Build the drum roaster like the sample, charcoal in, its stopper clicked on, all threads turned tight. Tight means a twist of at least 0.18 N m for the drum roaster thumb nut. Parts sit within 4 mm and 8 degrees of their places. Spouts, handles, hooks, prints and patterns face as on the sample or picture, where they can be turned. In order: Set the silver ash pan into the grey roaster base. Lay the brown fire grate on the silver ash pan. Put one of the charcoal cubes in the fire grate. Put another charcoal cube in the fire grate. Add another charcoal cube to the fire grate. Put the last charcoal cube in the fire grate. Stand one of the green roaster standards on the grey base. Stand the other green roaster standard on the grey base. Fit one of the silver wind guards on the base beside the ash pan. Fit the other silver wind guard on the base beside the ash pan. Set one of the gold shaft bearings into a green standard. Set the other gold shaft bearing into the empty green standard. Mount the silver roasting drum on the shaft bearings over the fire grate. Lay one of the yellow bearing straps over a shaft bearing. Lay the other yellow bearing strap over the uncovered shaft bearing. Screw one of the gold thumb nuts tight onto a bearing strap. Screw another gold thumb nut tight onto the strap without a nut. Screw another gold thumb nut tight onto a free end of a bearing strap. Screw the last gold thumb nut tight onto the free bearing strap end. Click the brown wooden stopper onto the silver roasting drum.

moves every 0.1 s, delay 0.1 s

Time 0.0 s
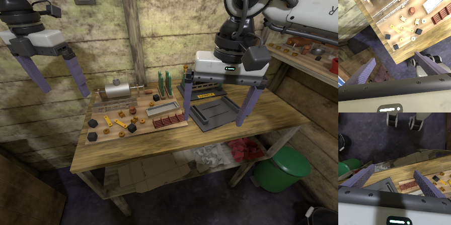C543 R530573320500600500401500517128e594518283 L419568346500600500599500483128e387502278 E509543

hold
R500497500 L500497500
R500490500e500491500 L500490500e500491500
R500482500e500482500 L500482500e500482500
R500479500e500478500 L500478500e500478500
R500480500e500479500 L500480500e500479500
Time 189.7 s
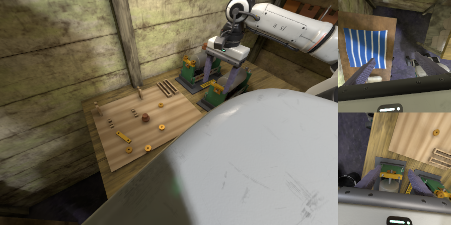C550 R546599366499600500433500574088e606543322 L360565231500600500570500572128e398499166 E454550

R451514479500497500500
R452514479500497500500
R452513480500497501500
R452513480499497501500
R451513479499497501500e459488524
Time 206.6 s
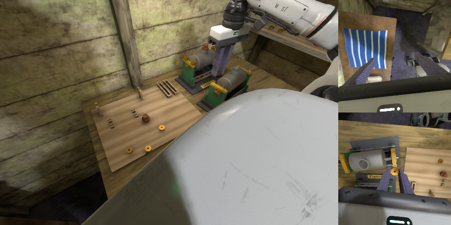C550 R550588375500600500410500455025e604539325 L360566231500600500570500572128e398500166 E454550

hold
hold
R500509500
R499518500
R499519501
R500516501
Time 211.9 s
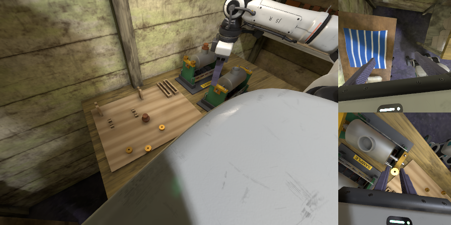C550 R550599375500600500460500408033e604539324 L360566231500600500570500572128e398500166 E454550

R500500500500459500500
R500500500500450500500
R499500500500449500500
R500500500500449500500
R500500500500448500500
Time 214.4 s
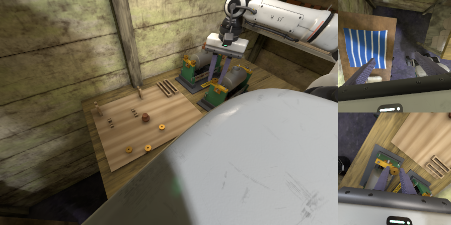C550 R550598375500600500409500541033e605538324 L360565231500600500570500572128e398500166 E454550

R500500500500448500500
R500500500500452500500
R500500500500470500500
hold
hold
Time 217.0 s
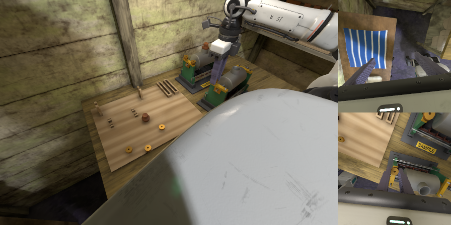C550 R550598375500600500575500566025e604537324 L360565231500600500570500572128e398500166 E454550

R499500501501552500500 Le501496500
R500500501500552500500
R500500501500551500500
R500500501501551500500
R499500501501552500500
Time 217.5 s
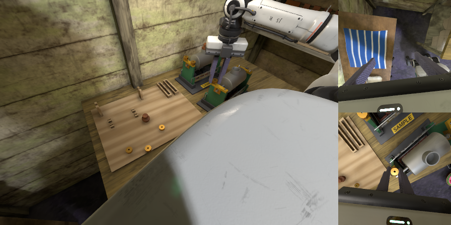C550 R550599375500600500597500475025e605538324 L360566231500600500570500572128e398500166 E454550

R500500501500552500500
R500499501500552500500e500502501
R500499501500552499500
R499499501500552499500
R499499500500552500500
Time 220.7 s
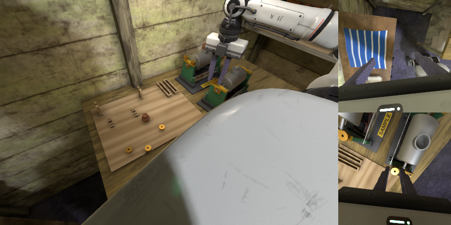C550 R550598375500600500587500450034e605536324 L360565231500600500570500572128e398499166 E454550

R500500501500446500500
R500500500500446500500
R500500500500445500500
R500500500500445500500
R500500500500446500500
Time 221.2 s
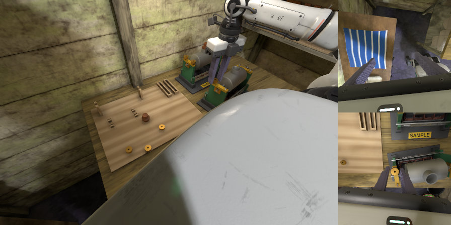C550 R550598375500600500588500548034e605537324 L360565231500600500570500572128e398499166 E454550

R500500500500446501500
R500500500500445501500
R500500500500445500500e500503501
R500500500500446500500
R500500500500446500500
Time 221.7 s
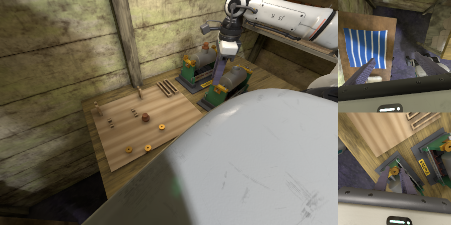C550 R550597375500600500504500600034e605537324 L360565231500600500570500572128e398499166 E454550

R500500500500446500500
R500500500500445500500
R500500500500445500500
R500500500500446500500
R500500500500446500500
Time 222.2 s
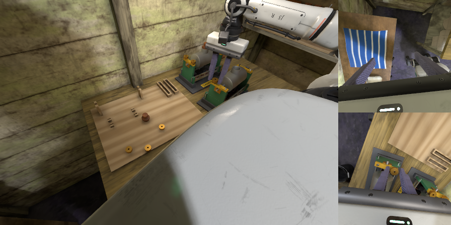C550 R550597375500600500416500555034e605536324 L360564231500600500570500572128e398499166 E454550

R500500500500445500500e500503502
R500500500500445500500
R500500500500446500500
R500500500500458499500
R500500500500480500500
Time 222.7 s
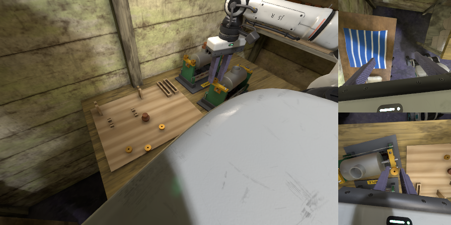C550 R550597375500600500410500457034e605537324 L360564231500600500570500572128e398499166 E454550

R500500500500495500500
hold
R500500500500500500488
hold
hold
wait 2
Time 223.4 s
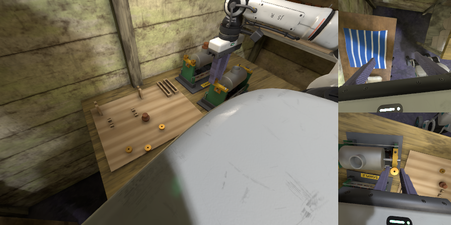C550 R550597375500600500419500441034e605537324 L360564231500600500570500572128e398499166 E454550

hold
R500500500500512500500
R500500500500534500500
R500500500500550500500
R500500500500554500500
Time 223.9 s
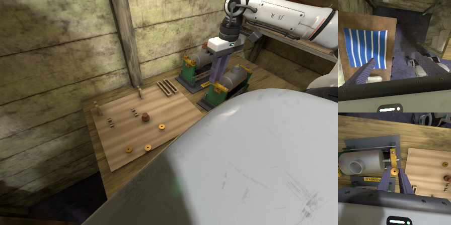C550 R550597375500600500408500462025e605536324 L360564231500600500570500572128e398499166 E454550

R500500500500554500500
R500500500500554500500e500503501 Le499500500
R500500500500555500500
R499500500500555500500
R499500500500554500500
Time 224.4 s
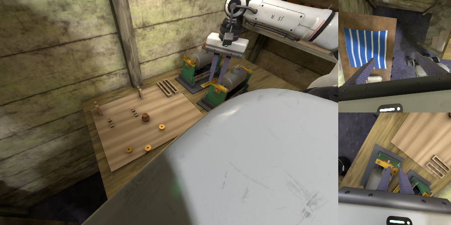C550 R550598375500600500419500559025e605537323 L360565231500600500570500572128e398500166 E454550

R499500500500554500500
R500500500499555500500
R500500500499555500500
R499500500500554500500
R499500500500554500500e500502501
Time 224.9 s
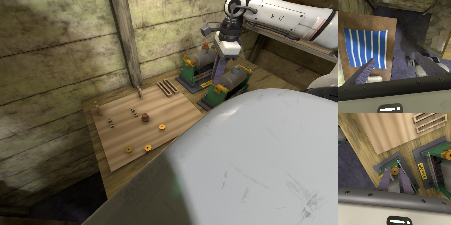C550 R550598375500600500509500600025e605536324 L360565231500600500570500572128e398500166 E454550

R499500501500555500500
R499500501500555500500
R499500501500554500500
R500500501500554500500
R500499501501555500500
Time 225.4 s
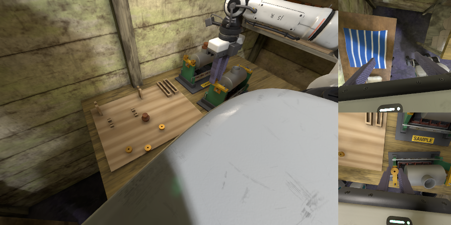C550 R550597375500600500590500544025e605536324 L360565231500600500570500572128e398499166 E454550

R500499501501555500500
R500499501500554500500e500503501
R500499501500554500500
R499499501500555499500
R499499500500555499500
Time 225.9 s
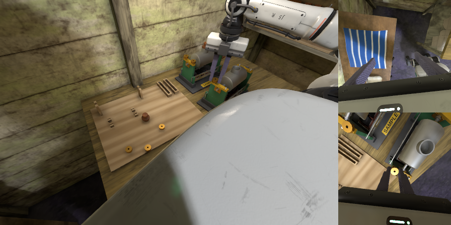C550 R550597375499600500584500446025e605536323 L360564231500600500570500572128e398499166 E454550

R500499500500555499500
R500499500500554500500
R500499500500554500500
R500499500500555500500
R500499500500543500500
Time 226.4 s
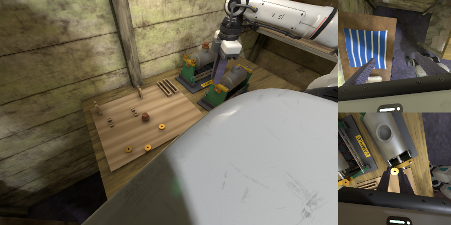C550 R550597375500600500497500400025e605536324 L360564231500600500570500572128e398499166 E454550

R500499500500520500500
R500499500500505500500e499504501 Le499500500
hold
hold
hold
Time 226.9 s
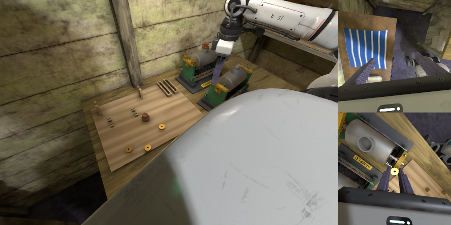C550 R550597375500600500459500409025e605537324 L360564231500600500570500572128e398500166 E454550

R500499500500500500510
R500499500500500500509
hold
hold
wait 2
R500500500500487500500
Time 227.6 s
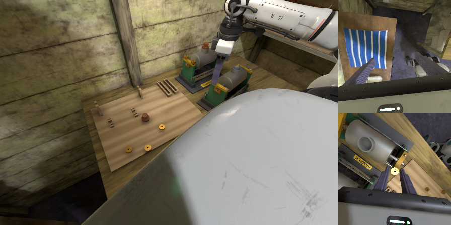C550 R550597375500600500459500409034e605537324 L360565231500600500570500572128e398500166 E454550

R500500500500466500500
R500500499500451500500
R500500500500446500500
R500501500500445500500
R500501500500446500500
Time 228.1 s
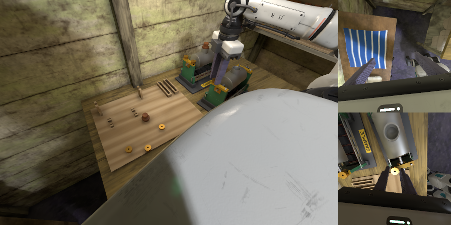C550 R550597375500600500532500405034e605536324 L360565231500600500570500572128e398500166 E454550

R500500500500446500500
R500500500500445500500
R500500500500445500500e501503500 Le499500500
R500500500500446500500 Le501496500
R500499500500446500500
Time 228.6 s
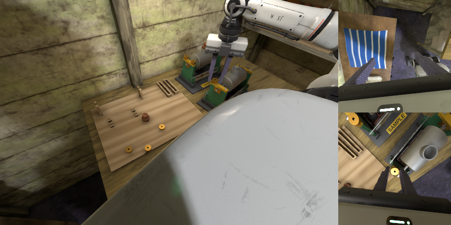C550 R550598375500600500598500479034e605537324 L360565231500600500570500572128e398500166 E454550

R500500500500445500500
R500500500500445501500
R500500500500446501500
R500500500500446500500
R500500500500446500500e500502502
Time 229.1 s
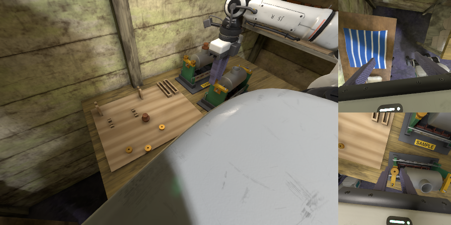C550 R550598375500600500569500572034e605537324 L360565231500600500570500572128e398499166 E454550

R500500500500445500500
R500500500500445500500
R500500500500446500500
R500500500500446500500
R500500500500446500500
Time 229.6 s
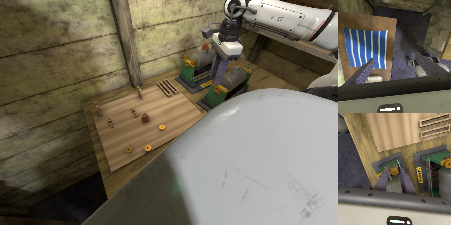C550 R550598375500600500473500596034e605537324 L360565231500600500570500572128e398499166 E454550

R500500500500445500500e500502502
R500500500500445500500
R500500500500446500500
R500500500500446500500
R500500500500445500500
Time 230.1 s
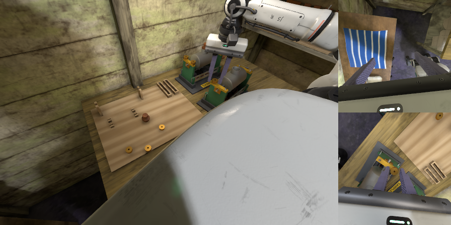C550 R550598375500600500404500527034e605537324 L360565231500600500570500572128e398499166 E454550

R500500500500445500500
R500500500500446500500
R500500500500458500500e500503502
R500500500500480500500
R500500500500495499500
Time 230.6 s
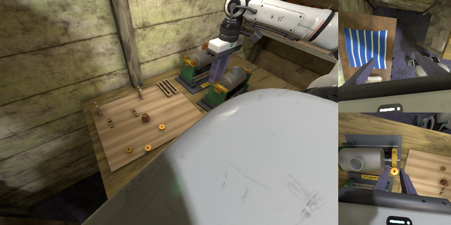C550 R550598375500600500418500442034e605537324 L360565231500600500570500572128e398499166 E454550

hold
R500500500500500500485
hold
hold
hold
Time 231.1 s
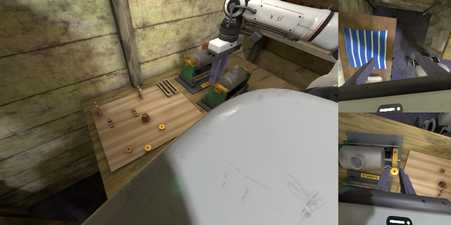C550 R550598375500600500419500441024e605537324 L360565231500600500570500572128e398499166 E454550

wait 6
R500501500
hold
hold
R500501500500523500500
R500501500500546500500
R500501500500554500500
R500501500500554500500
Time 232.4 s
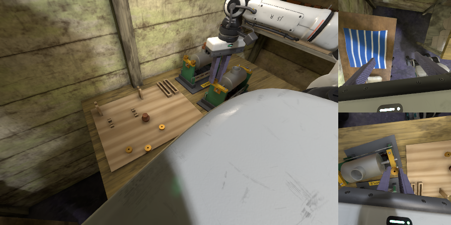C550 R550598375500600500402500481024e605537324 L360565231500600500570500572128e398499166 E454550

R500501500500554500500
R500501500500554500500
R500501500500555500500
R500501500500555500500e500503501
R500501500500554500500
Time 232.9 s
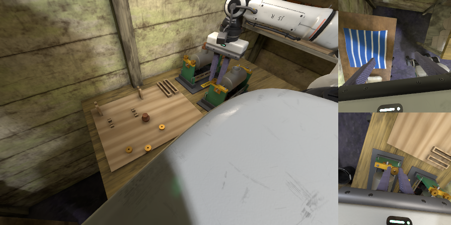C550 R550598375500600500433500574024e605536324 L360565231500600500570500572128e398499166 E454550

R499501500499554500500
R499501500499555500500
R499501501500555500500
R499501501500554500500
R500501501500554500500
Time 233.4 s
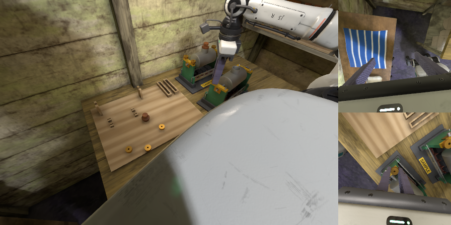C550 R550597375500600500529500596024e605536324 L360564231500600500570500572128e398499167 E454550

R499501501500555500500
R499501501500555500500e500503500 Le499500500
R499501501500554500500
R499500501500554500500
R500500501500555500500
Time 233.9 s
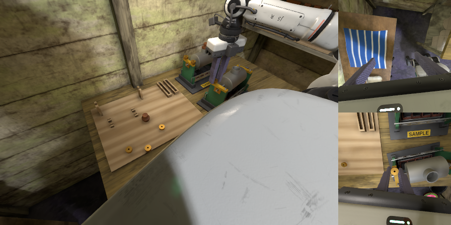C550 R550598375500600500597500525024e605537324 L360565231500600500570500572128e398499167 E454550

R500500501500555500500
R500500501500555499500
R500500501500554499500
R500500501500554499500
R500500501500555499500e499503501 Le500499500
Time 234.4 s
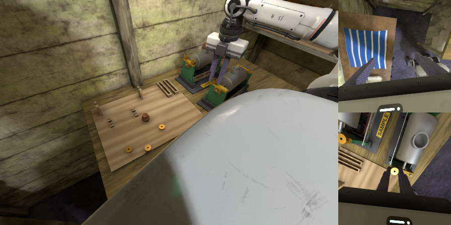C550 R550598375500600500571500430024e605536324 L360565231500600500570500572128e398499166 E454550

R500500500500555499500
R500500500500552500500
R500500500500539500500
R500500500500526500500
R500500500500519500500
